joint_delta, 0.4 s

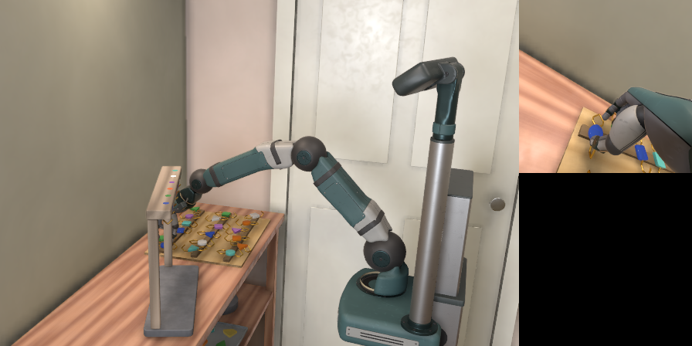R joints 1 37 80 23 8, 749 2 51, 5 8 -100, 99 -14 4, 22, tips 15 21 124, 15 73 125, 6 43 75. Torso joints 468. Base. Camera -97 1491 798, 32 -90 -30, -94 -34 3

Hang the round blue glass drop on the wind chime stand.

R498513512475498494t500502500i500496500m500500500 B500500500
